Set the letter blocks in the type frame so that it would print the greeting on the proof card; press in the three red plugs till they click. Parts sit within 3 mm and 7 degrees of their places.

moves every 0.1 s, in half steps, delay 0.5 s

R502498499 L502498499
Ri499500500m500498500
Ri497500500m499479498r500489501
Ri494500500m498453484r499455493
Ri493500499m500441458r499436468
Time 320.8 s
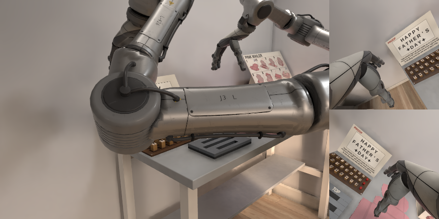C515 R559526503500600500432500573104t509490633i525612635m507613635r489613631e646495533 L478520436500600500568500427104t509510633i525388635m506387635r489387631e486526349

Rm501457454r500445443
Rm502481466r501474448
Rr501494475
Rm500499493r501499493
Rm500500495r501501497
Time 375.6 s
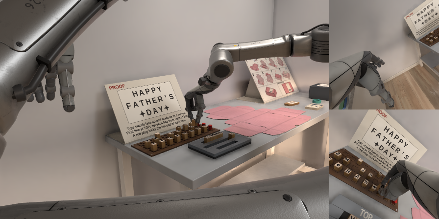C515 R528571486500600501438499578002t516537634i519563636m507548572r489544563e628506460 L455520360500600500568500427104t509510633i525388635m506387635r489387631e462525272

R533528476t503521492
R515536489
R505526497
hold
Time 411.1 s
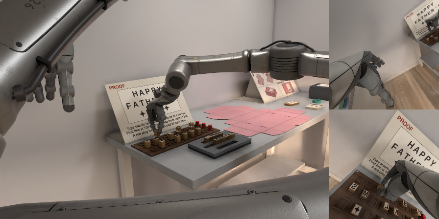C515 R490577484499600500437499577002t517538633i519564635m507548576r489544568e592517448 L454520360500600500568500427104t509510633i525388635m506387635r489387631e462525272

R594498448t502520493m500500497
R595500446t502520493m500501497r500501498e573472515
R596500448t502520493
R594502450499502498500t502520493r500502499
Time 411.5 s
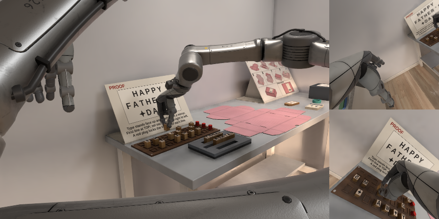C515 R501571477499600500437499578002t516538634i518564635m507548572r489544564e603509453 L455520360500600500568500427104t509510633i525388635m506387635r489387631e462525272

R579508457
R560518466
R536530480
R515536491
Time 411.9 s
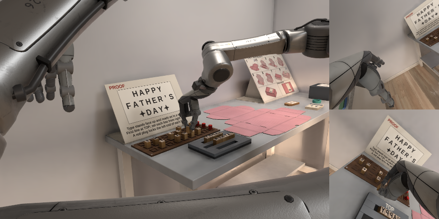C515 R521571466499600501438499578002t516538634i518564635m507548568r489545561e621502458 L455520360500600500568500427104t509510633i525388635m506387635r489387631e462525272

R505526497498502499500
hold
hold
hold
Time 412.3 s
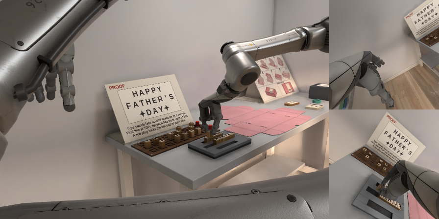C515 R536573457499600501439499579002t516538634i518564635m507549568r489547560e633500459 L455520360500600500568500427104t509510633i525388635m506387635r489387631e462525272

hold
hold
R502500501497502497500
R501502502494506492500
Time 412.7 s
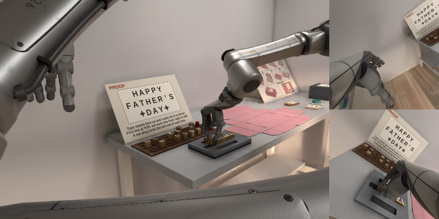C515 R537578457499600500439500580002t516538634i518564635m507549568r489547560e634502460 L455520360500600500568500427104t509510633i525388635m506387635r489387631e462525272

R501504504495508495500
R499504502502504501500
R502506501507502504500
R507508498509500506500
R507510498507500506500
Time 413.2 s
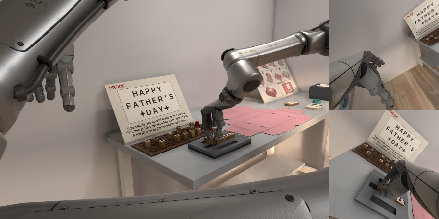C515 R537578457500600499440501580002t516538634i518564635m507549568r489547560e633502460 L455520360500600500568500427104t509510633i525388635m506387635r489387631e462525272

R506508500505500505500
R506506500t502510497i501490497
R507502498t500501500i500500501
Rt500499500i500501500
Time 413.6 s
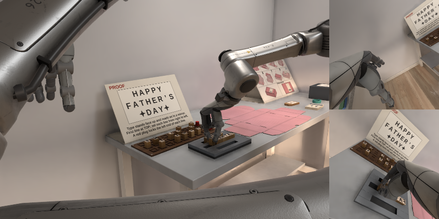C515 R537579457502600499443502582002t516538634i518564635m507549568r489547560e632502460 L455520360500600500568500427104t509510633i525388635m506387635r489387631e462525272

hold
Rt500499500i500500499
Rt500499500
Rt499495500i500504500m500500501
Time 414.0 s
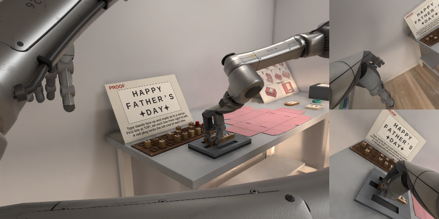C515 R537581457498600503443497582002t516538634i518564635m507549568r489547560e633503460 L455520360500600500568500427104t509510633i525388635m506387635r489387631e462525272

R502496499t499494500i499506500m500501504r500498505
R502480499m500499507
R498464499t500501500i498502500m500499504r500499506
R481462501t500502500i499499500m500500503r500499505
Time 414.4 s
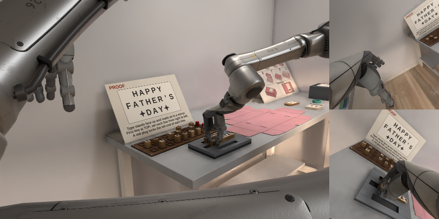C515 R538581457498600503443496582005t516536634i518566636m507549568r489547560e633503460 L455520360500600500568500427104t509510633i525388635m506387635r489387631e462525272

R458472504501498498500i499497500m500498504r500499505
R430484509499496498500m500499505
R410492512498494499500i500498500m500499504r500499502
R402496512m500500502r500499501
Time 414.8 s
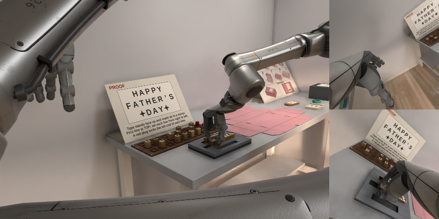C515 R538580457498600503443496582013t515530634i517571636m507549571r489545564e633503460 L455520360500600500568500427104t509510633i525388635m506387635r489387631e462525272

R400498511499496502500m500500502
R400498511499496502500r500500501
R399500513500496500500
R400504511499496502500
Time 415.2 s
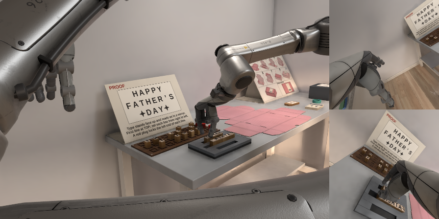C515 R531574458499600503442497581010t516532634i516570636m507547576r489544569e626501459 L455520360500600500568500427104t509510633i525388635m506387635r489387631e462525272

R404510512501496502500
R421514510501496502500
R442514508
R466510506501498502500
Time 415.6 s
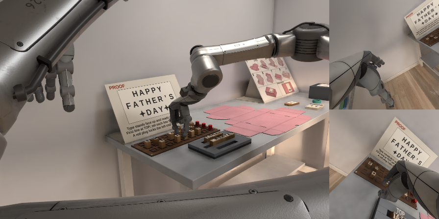C515 R508574461500600501439500579009t516532634i516569636m507546579r489543571e608505454 L455520360500600500568500427104t509510633i525388635m506387635r489387631e462525272

R485506502
R496500501
hold
hold
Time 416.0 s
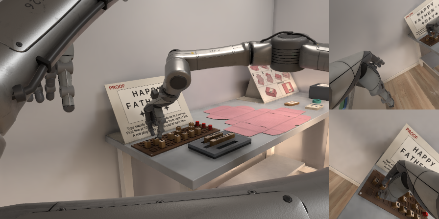C515 R487576463501600500437501577009t516532634i516569636m507546580r489543571e590511446 L454520360500600500568500427104t509510633i525388635m506387635r489387631e462525272

hold
hold
R501506504
R499512510499498502500
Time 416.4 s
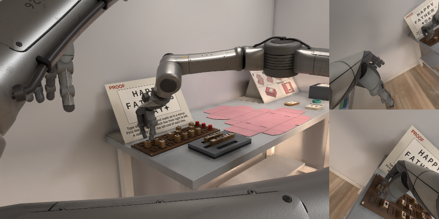C515 R482578464501600500436501577009t516532634i516569636m507546580r489543571e585514443 L455520360500600500568500427104t509510633i525388635m506387635r489387631e462525272

R500518506
R501518502t500501500i500497500
R502514499500500500500t501504500i501494500
R502508499
Rt501504500i501494500
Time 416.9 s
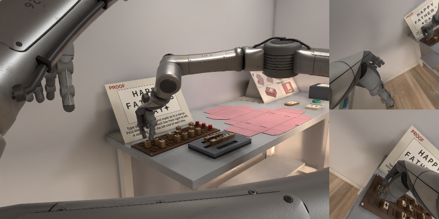C515 R482578465500600500436500577009t516532634i516569636m507546580r489543571e585514443 L455520360500600500568500427104t509510633i525388635m506387635r489387631e462525272

Rt500503499i500496499
Rt501511497i502488496m500501498r500500498
R504496499t502519493i503481492m500500496r500500497
R504482499t502521492i503480491r500500497
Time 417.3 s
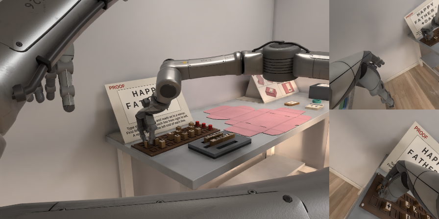C515 R481582466500600500435500576005t516534634i517566636m507546580r489543571e585517443 L455520360500600500568500427104t509510633i525388635m506387635r489387631e462525272

R504464499t502522492i503480491m500500497r500500497
R511452499t502521493i504480492m500500497r500500497
R526452496500502500500t502521493m500500497r500500497
R556460490t502521493m500500497r500500497
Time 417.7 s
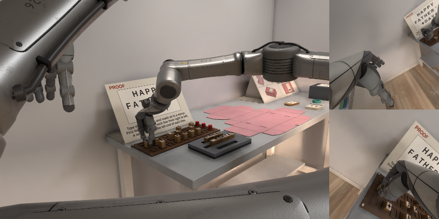C515 R481582466500600500435500576003t516535634i517563636m507547579r489543571e585517443 L455520360500600500568500427104t509510633i525388635m506387635r489387631e462525272

R587474481500502500500t502521493m500500497r500501497
R604486480498502499500t502520493i501479491m500500497r500501497
R605494478498502499500t502520493m500500497r500501497
R604498480499502498500t502520493m500501497
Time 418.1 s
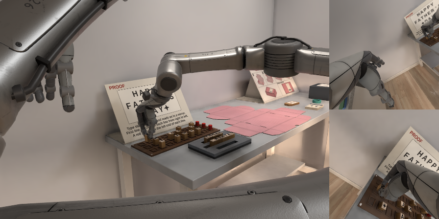C515 R483575465500600500435500576002t516536634i518562635m507547574r489544567e586514444 L454520360500600500568500427104t509510633i525388635m506387635r489387631e462525272

R605498478499502498500t503520493r500501498
R605500478499502498500t502520493m500501498
R603502479t502520493r500502499e575484515
R587508483497502497500t502520493e562488510
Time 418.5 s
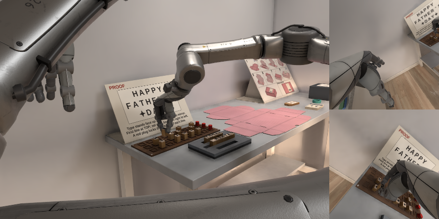C515 R500571462499600500437499577002t516537634i519563636m507547571r489544563e601506451 L455520360500600500568500427104t509510633i525388635m506387635r489387631e462525272

R568516487t502520493
R540530490499502498500t502520493
R517536496t502520493
R505526497t502520493
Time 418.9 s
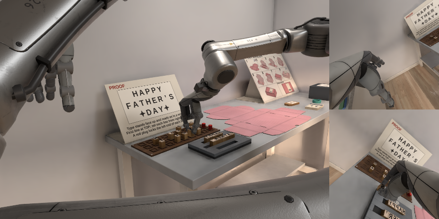C515 R522571457499600501438499578003t516537634i517563635m507548568r489546561e619502457 L455520360500600500568500427104t509510633i525388635m506387635r489387631e462525272

Rt502520493
Rt502520493
Rt502520493
Rt502520493
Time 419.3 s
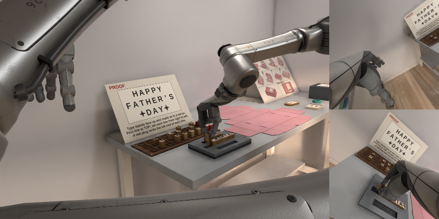C515 R533574455499600500439499579003t516537634i517563635m507548567r489547560e630500459 L455520360500600500568500427104t509510633i525388635m506387635r489387631e462526272

Rt502520493
Rt502520493
Rt502520493
R502498501498500499500t502521493
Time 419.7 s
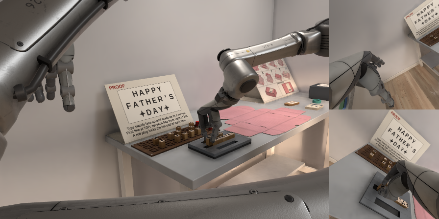C515 R533578454500600500439500579003t516537634i517563635m507548567r489547560e630502459 L455520360500600500568500427104t509510633i525388635m506387635r489387631e462525272

R501502502493500494500t502521493
R501504504490502491500t502521493
R501506504495502495500t502521493
R501506502503500503500t502521493
R504508499509500506500t502521493
R507508498509500506500t502521492
R507508498507500506500t503521492
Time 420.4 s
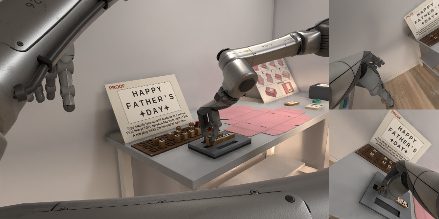C515 R533578455502600498439503579003t516537634i517563635m507548567r489547560e629502459 L455520360500600500568500427104t509510633i525388635m506387635r489387631e462525272

R506506500t502516494i503484494
R507504498t501505499i501494499
Rt500499500i499500500
Ri499500499
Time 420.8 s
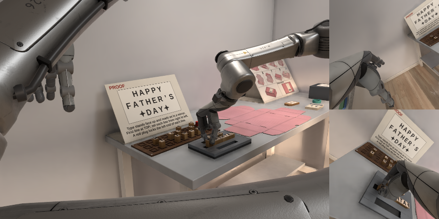C515 R533580455502600498440503580003t516536634i517563635m507548567r489547560e629503459 L455520360500600500568500427104t509510633i525388635m506387635r489387631e462525272

R503498497t500499500i500500499
Rt500499500i500500499
Rt500497500i500502500
Rt499494500i499506500m500499503r500499503
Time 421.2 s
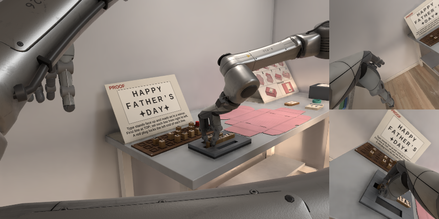C515 R534581455499600501440499580003t516537634i518564636m507548567r489547560e630504460 L455520360500600500568500427104t509510633i525388635m506387635r489387631e462525272

R502488499t499496500i499506500m500499504r500497506
R502470499t500501500i499502500m500499509r500497507
R497460512t500502500i500499500m500501506r500498507
R490466532500498500500m500500504r500499505
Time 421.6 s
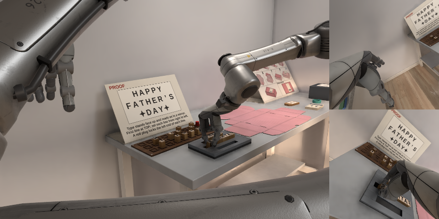C515 R534581455499600501440499580006t516535634i517566635m507548567r489547560e630504460 L455520360500600500568500427104t509510633i525388635m506387635r489387631e462525272

R481480557500496500500m499500502
R474490578i500499500m499500502r500500502
R469500589498498499500m500500502
R468506593499496502500m500500502
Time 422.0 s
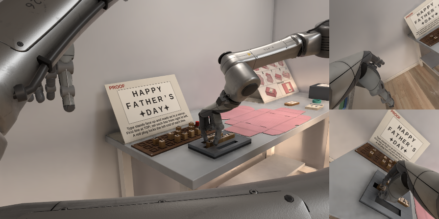C515 R534579455500600501440499580012t515531634i516572635m507547572r489544566e630502459 L455520360500600500568500427104t509510633i525388635m506387635r489387631e462525272

R471512581499496502500m500500502
R479514565m500500502
R487512542m500500502
R494508523
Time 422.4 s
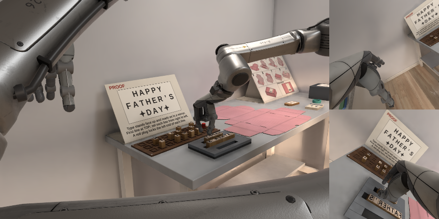C515 R530574466500600501438499579010t516532634i517570636m507547577r489543571e630502459 L455520360500600500568500427104t509510633i525388635m506387635r489387631e462525272

R497502510
hold
R501498498
hold
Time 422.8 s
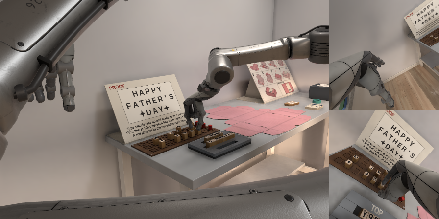C515 R524576483501600499436501577010t516532634i517570636m507547579r489543571e626508460 L455520360500600500568500427104t509510633i525388635m506387635r489387631e462525272

hold
R502500499500498500500
R499504502
R497510505500498500500
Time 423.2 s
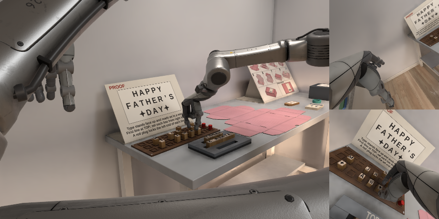C515 R523577486500600500437500577010t516532634i517569636m507547580r489543571e625509460 L455520360500600500568500427104t509510633i525388635m506387635r489387631e462525272

R499518504
R502520501t500501500i500498500
R502514499t501505500i501495500
R502506499
Rt501504500i501494500
